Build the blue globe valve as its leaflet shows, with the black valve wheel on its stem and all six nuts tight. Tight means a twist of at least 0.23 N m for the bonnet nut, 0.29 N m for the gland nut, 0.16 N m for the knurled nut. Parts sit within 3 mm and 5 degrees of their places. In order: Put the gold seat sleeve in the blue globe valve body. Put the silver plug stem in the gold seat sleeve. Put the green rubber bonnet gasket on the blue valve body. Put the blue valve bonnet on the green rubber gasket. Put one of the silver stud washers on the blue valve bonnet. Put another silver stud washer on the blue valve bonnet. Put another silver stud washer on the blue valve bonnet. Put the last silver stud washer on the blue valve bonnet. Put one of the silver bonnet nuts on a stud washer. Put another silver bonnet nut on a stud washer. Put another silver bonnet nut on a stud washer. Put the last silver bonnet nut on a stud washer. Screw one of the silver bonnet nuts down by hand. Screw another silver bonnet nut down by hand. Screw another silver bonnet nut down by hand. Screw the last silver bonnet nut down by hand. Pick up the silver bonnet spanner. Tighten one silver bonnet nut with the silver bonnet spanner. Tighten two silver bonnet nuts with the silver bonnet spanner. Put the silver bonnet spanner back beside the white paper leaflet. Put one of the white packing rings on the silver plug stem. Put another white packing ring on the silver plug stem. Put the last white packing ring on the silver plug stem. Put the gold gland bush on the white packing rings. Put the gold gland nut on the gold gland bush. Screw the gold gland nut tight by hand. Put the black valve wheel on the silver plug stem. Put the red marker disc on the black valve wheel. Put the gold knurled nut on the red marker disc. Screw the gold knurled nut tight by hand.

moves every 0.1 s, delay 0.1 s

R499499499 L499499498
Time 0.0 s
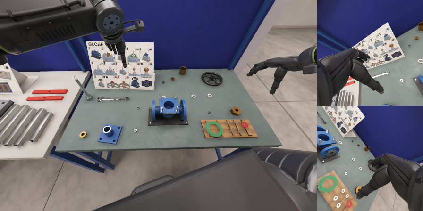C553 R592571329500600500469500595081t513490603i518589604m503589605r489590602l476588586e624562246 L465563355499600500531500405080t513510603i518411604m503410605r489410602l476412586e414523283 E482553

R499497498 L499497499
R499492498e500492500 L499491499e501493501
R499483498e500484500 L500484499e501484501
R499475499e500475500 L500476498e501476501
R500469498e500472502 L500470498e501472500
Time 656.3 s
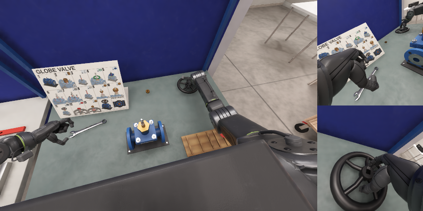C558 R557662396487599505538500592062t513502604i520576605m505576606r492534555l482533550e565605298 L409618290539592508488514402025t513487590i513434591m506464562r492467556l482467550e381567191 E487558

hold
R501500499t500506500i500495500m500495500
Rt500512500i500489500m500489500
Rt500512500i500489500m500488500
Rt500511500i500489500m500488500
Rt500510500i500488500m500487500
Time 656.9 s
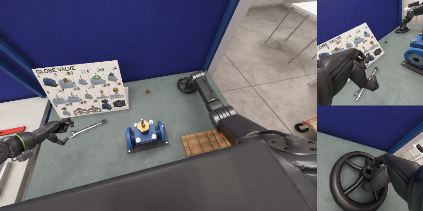C558 R557662396487599505538500592043t513512604i520568606m505568606r492534555l482533550e565605298 L409618290539592508488514402025t513487590i513434591m506464562r492467556l482467550e381567191 E487558

Rt500509500i500487500m500487500
Rt500496500i500486500m500488500
Rt501507498i500494498m500498498
Rt503525492i499489495m499493495r500500498l500500498
Rt505541483i498484493m499488493
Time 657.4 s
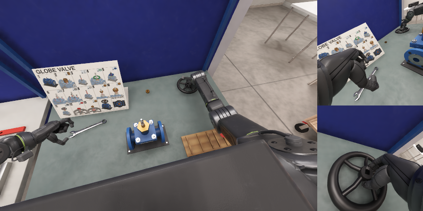C558 R557662396487599505538500592028t512515605i520557607m505553606r492534555l482533550e565605298 L409618290539592508488514402025t513487590i513434591m506464562r492467556l482467550e381567191 E487558

Rt506541481i498480493m499486493r500500497l501500498
Rt507540481i498478492m499484493l501501498
Ri498477492r500500498
Rr500500498l500500498
Rt507533487i498480494m501489495r500500498l500500498
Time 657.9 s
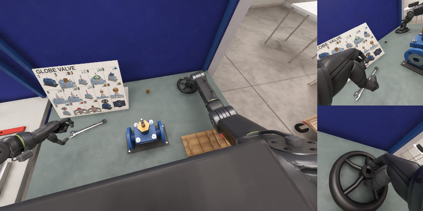C558 R557663396487599505538500592023t511520604i520559605m503552604r492534552l482534547e565605298 L409618290539592508488514402025t513487590i513434591m506464562r492467556l482467550e381567191 E487558

Rt506529489i498483495m501491496r500500498
Rm501491496r500500498l500500498
R501497499r500501498
R501491500t506531488i498481494m500490495l500501499
R501483500t505530489i498482495m500490496r500501499l500501499
R500470500500496500500t506533486i498480493m499488494r500501499
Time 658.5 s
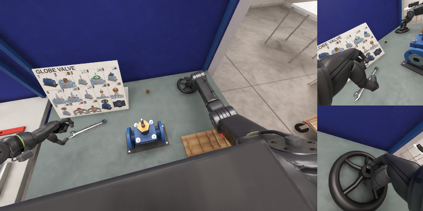C558 R557662395487599505538501592023t511520604i520559605m505553605r492535548l482534543e565605297 L409618290539592508488514402025t513487590i513434591m506464562r492467556l482467550e381567191 E487558

R500458499500491501500t507536484i497478492m499486493l500501499
R500449499500487502500t507539481i497475491m499484492
R501439499499484502500r499501499
R501436499499483502500
R500436500499483502500
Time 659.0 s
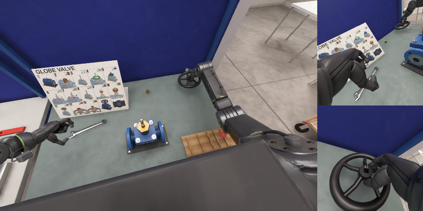C558 R557644395486599501523502597022t511521604i521559606m507553604r491536547l482535542e571604297 L409618289539592508488514402025t513487590i513434591m506464562r492467556l482467550e381567190 E487558

R499439498498483502500
R498439496498482502500t510539481e515478513
R494441491498482502500e522474511
R489443486499482502500e529470509
R484448478498483502500e533468505
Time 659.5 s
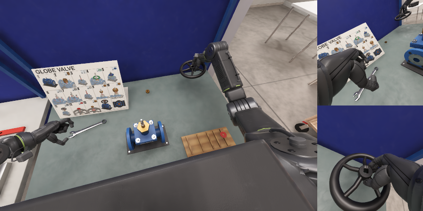C558 R555620393485599495497505600023t511521604i522559606m507553604r491536547l481535542e579596301 L409618289539592508488514402025t513487590i513434591m506464562r492467556l482467550e381567190 E487558

R480454471498483503500e534469501
R475462465498483503500e532470498
R472468461498483503500e530470497
R470473459497483502500t510539480i495475490e526470497
R469476458497482502500e523469498
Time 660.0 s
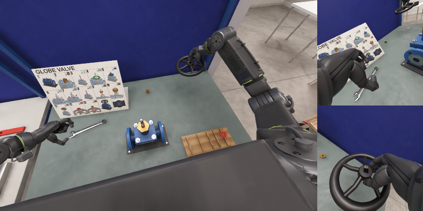C558 R545604380485598489472506596023t511521604i521559606m507553604r491536547l481535542e594583301 L409618289539592508488514402025t513487590i513434591m506464562r492467556l482467550e381567190 E487558

R468477458497482503500e519469499
R468477458497483503500e516469500
R469477458497483503500t504538480m499486493e511471502
R469477458497483503500e506478503
R469477458497483503500e502481505
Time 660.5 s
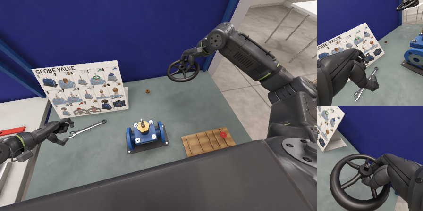C558 R531597362487598482448509585022t517521604i515560606m505552604r491536547l481535542e602570300 L409618289539592508488514402025t513487590i513434591m506464562r492467556l482467550e381567191 E487558

R468477458497483503500t502538481e499486506
R468477458498483502500e497484508
R468477458498482502500e494486510
R468477458498482502500e493486511
R468477458497483502500t503537481e490486513
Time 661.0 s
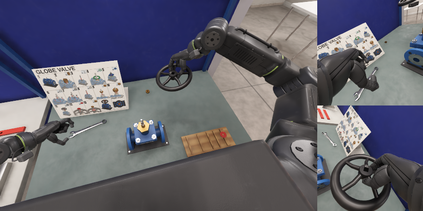C558 R517589344491597476427510568022t515521604i515560606m505553604r491536547l481535542e603563302 L409619290539592508488514402025t513487590i513434591m506464562r492467556l482467550e381567191 E487558

R468477459497483502500e487484515
R468477459497483502500e485485516
R468477459497483503500t502537482e481485517
R468477458498483503500e480485517
R468478458498483502500e477487518
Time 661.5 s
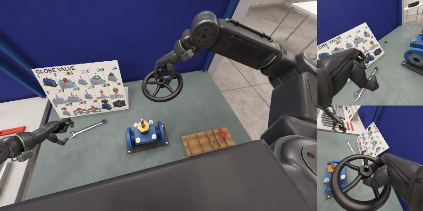C558 R503581326495596471412510547022t512522604i515560606m505553604r491536547l481535542e597557309 L409618290539592508488514402025t513487590i513434591m506464562r492467556l482467550e381567191 E487558

R468478458498483502500e472483519
R467483458497483502500e470484519
R468490458497483502500e469490517 Le500502501
R471504461497483502500e470500515
R475518467498483502500
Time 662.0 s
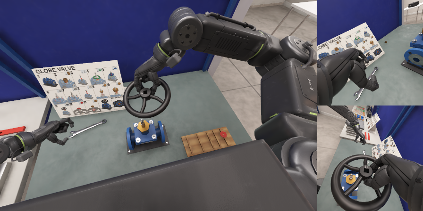C558 R489576308502595468403509522022t510522604i515560606m505554605r491536547l481535542e586551317 L409618290539592508488514402025t513487590i513434591m506464562r492467556l482467550e381567191 E487558

R483531477498484502500
R491535487498486502500
R497534494498491502500
R500529497499495501500
R501522498
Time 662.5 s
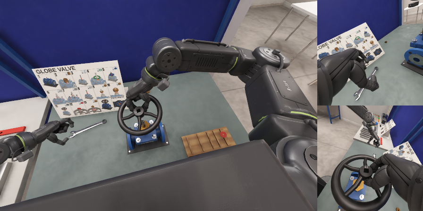C558 R484590301506594466400507501022t510522604i515560606m505554605r491536547l481535542e578559319 L409619290539592508488514402025t513487590i513434591m506464562r492467556l482467550e382567191 E487558

R501515499
R501508499
R501503499
hold
hold
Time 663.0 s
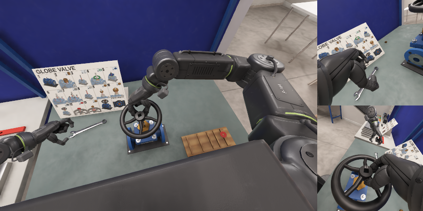C558 R483597300507594467400507500022t510522604i515560606m505554605r491536547l481535542e578564319 L409619290539592508488514402025t513487590i513434591m506464562r492467556l482467550e382567191 E487558

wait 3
R501496500
R501496500499500501500
R501498499498501501500
R502501499497502502500
R502503499497502502500
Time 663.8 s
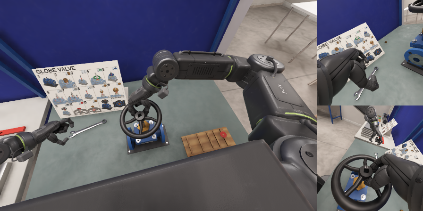C558 R483597301506594466400507501022t509522604i515560606m505554605r491536547l481535542e578564318 L409619290539592508488514402025t513487590i513434591m506464562r492467556l482467550e382567191 E487558

R502504499497502503500
R502503499497502503500
R502503500496502503500
R502503500496502503500
R502503500497502503500
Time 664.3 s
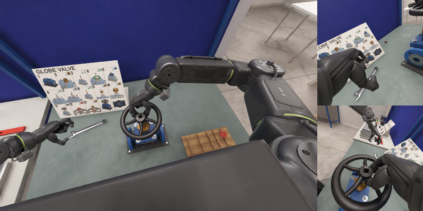C558 R483600300501592461400503503022t509522604i515560606m505554605r491536547l481535542e580567317 L409619290539592508488514402025t513487590i513434591m506464562r492467556l482467550e381567191 E487558

R502503499497502503500
R502503499497502502500
R502503499
R502503499t508537482m499484492
R501502499
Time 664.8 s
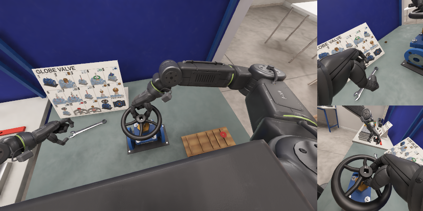C558 R484603300497590457400500506022t509522604i515559606m505554605r491536547l481535542e582570315 L409619290539592508488514402025t513487590i513434591m506464562r492467556l482467550e381567191 E487558

R501502499
R501502499
R501503499i502474489m500485493
R501503499
R501503500
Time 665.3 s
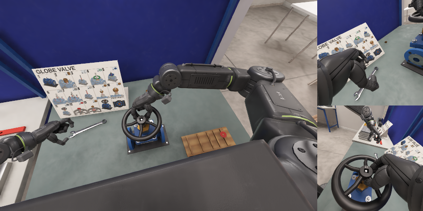C558 R484606300497590457400500506022t509521604i513560605m504553604r491536547l481535542e583571314 L409619290539592508488514402025t513487590i513434591m506464562r492467556l482467550e381567191 E487558

R501502500i505473489m501487494
R501502500
R501502500
R501505499t505529489i504475491m501490496
R501504499t501511498i502493499m500496499
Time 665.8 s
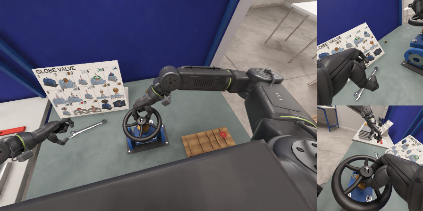C558 R484609300497590457400500506022t510521604i513559605m503553604r491536547l481535542e583573314 L409619290539592508488514402025t513487590i513434591m506464562r492467556l482467550e381567191 E487558

Rt500499500i499501500m500501500
R501499499500500500500i499502500
Rt500499500i499502500m500502500
Rt500499500i498502500m500502500
Rt501494500i499506500m500507500r500499501l500499501
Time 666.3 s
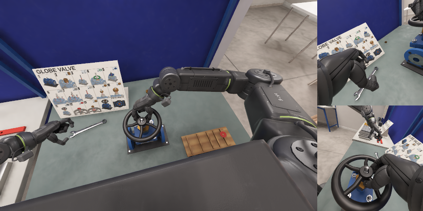C558 R484610300497590457400500506028t509518604i513562605m503555605r491536547l481535542e583573314 L409619290539592508488514402025t513487590i513434591m506464562r492467556l482467550e381567191 E487558

Rt502489500i502512500m501515500l501498502
Rt503489500i505511500m502515500r500498505l500499503
Rt502494500i504505500m502508500r500499503l501498504
Rt501499500i504499500r500499506l501499504
Ri503497500
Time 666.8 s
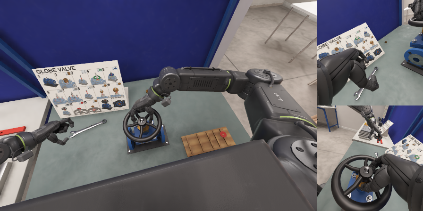C558 R484609300497590457400500506053t512507604i516574606m504571605r491534551l482533546e583573314 L409619290539592508488514402025t513487590i513434591m506464562r492467556l482467550e381567191 E487558

Rm501500500l500500502
Rr500500502
Rl500500501
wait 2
R502490504
R502480508
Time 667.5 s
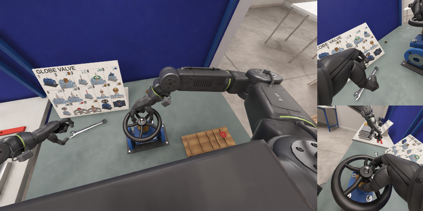C558 R484609300497590457400500506051t512507604i519571606m505571605r491534556l482533549e583573314 L409619290539592508488514402025t513487590i513434591m506464562r492467556l482467550e381567191 E487558

R502475511
R502477510
R502484507
hold
R501497500
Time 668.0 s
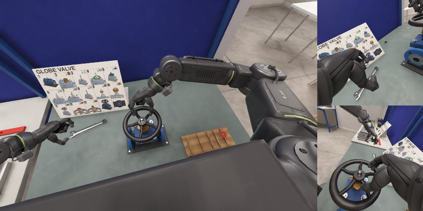C558 R484601305497590457400500506051t512507604i519571606m505571605r491534556l482533549e582569315 L409619290539592508488514402025t513487590i513434591m506464562r492467556l482467550e381567191 E487558

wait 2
Rm500499500
Rt500496501i499505501m499491498
Rt500490501i496512500m499473483
Rt501485499i495515498m500469467
Rt501487498i495512497m500479464
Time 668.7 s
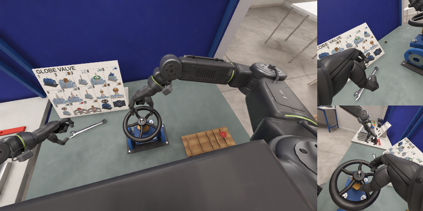C558 R484601305497590457400500506052t512503605i518577606m505557600r491534556l482533549e582569315 L409619290539592508488514402025t513487590i513434591m506464562r492467556l482467550e381567191 E487558

Rt500492498i497506498
hold
Rm500500496
hold
hold
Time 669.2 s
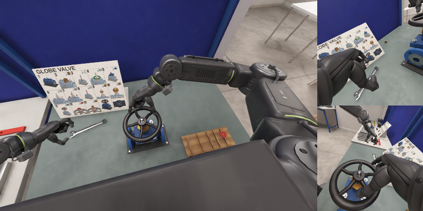C558 R484601305497590457400500506060t512490603i513589604m505537562r491534556l482533549e582569315 L409619290539592508488514402025t513487590i513434591m506464562r492467556l482467550e381567191 E487558

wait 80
R501488499
R501474499
R501460499
R501452499
R501452499e496475507
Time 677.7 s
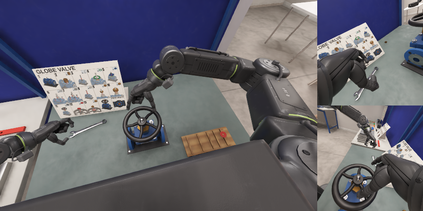C558 R484591305497590458400500506060t512490603i513589604m505537562r491534556l482533549e582566316 L409619290539592508488514402025t513487590i513434591m506464562r492467556l482467550e381567191 E487558

R501455499t500507501i499494501
R501463499t500511498i499487495
R501470499t500514493i500483488
R501482499t500513487i500487488
Rt500510489i500497494
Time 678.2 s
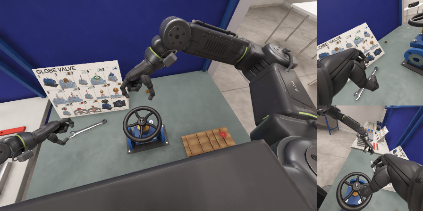C558 R484574305497590457400500506038t513504599i513571596m505537562r491534556l482533549e580557319 L409619290539592508488514402025t513487590i513434591m506464562r492467556l482467550e381567191 E487558

Rt500503494i501498498
R502499499t500502498i500498499
Rt500504499i500495498r500500499
Rt500501500i500499500r501500500
hold
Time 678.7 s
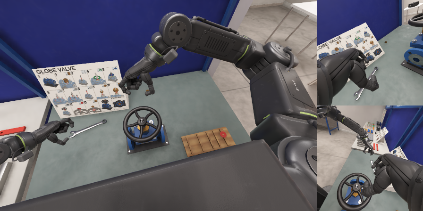C558 R484573305497590457400500506026t513512591i513566591m505537562r491534555l482533549e580556319 L409619290539592508488514402025t513487590i513434591m506464562r492467556l482467550e381567191 E487558

Rt500499500l500500501
R501500500500500501500
R501502502500499503500r499500500
R502503504500498505500e503516497
R503505506499498507500e504523495
R504507509499498509500e506531492
R506510512500498512500e507534489
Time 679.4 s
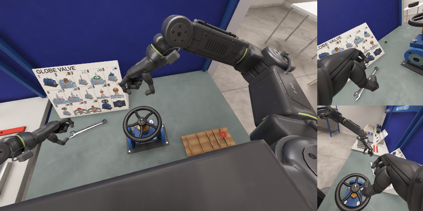C558 R484574306493590457400495505028t513511591i513567592m505537562r491533556l482533550e581560318 L409619290539592508488514402025t513487590i513434591m506464562r492467556l482467550e381567191 E487558

R509514515501498513500e509539485
R512519518501500514500e511542480
R516524521501501514500e513545474
R521530524502503514500e515546468
R528537525504505513500e517546462
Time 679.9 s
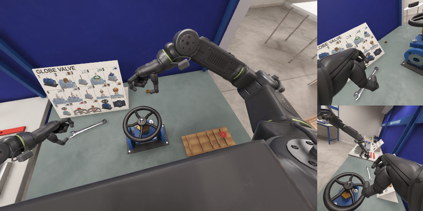C558 R487581313477587457403475503028t513511591i513567592m505537562r491533556l482533550e585577311 L409619290539592508488514402025t513487590i513434591m506464562r492467556l482467550e381567191 E487558

R534544525505507512500e520544456
R542550523506509509500e521540451
R550556520507510506500e523534446
R558562515508511502500e524527442
R565566508509511499500e525520439
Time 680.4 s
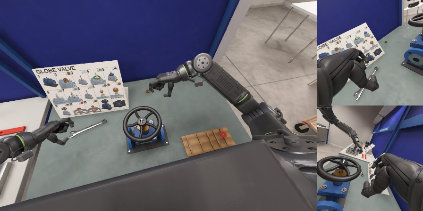C558 R502600325457584467410459511028t513511591i513567592m505537562r491533556l482533550e594595291 L409618290539592508488514402025t513487590i513434591m506464562r492467556l482467550e381567191 E487558

R571567501509510495500e525513438
R577565493509509492500e525505439
R581562486509508489500e524497441
R583557480509506486500e523490444
R583550475508503484500e522484449
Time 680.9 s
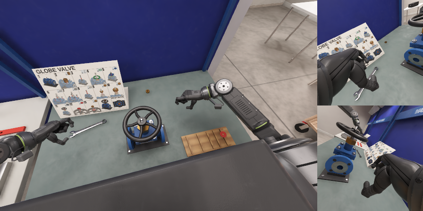C558 R533628326459590485410462520028t513511591i513567592m505537562r491533556l482533550e604601264 L409618290539592508488514402025t513487590i513434591m506464562r492467556l482467550e381567191 E487558

R581542471507501483500e520480454
R577535468506499483500e518477459
R572527468505498483500e516476464
R565520470504497484500e515475471
R557514473503497485500e513477477
